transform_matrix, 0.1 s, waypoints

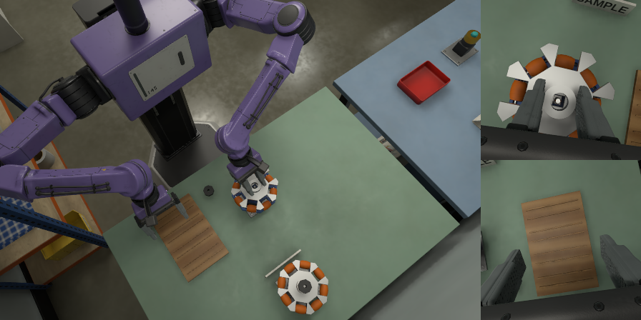R 468 -266 189, 45 -5 -89, -10 -99 0, 94. L 535 6 144, 50 -1 -87, -2 -100 0, 39. Base. Camera 755 -202 1133, -30 21 -93, 64 76 -3
right matrix: 0.889 -0.102 0.447 0.468 -0.090 -0.995 -0.047 -0.266 0.449 0.002 -0.893 0.189; gripper: 0.094
left matrix: 0.867 -0.025 0.497 0.535 -0.023 -1.000 -0.010 0.006 0.497 -0.003 -0.868 0.144; gripper: 0.039
base: 0.000 0.000 0.000

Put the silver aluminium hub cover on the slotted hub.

left matrix: 0.867 -0.025 0.498 0.535 -0.021 -1.000 -0.014 0.007 0.499 0.002 -0.867 0.127; gripper: 0.026
base: 0.000 0.000 -0.001
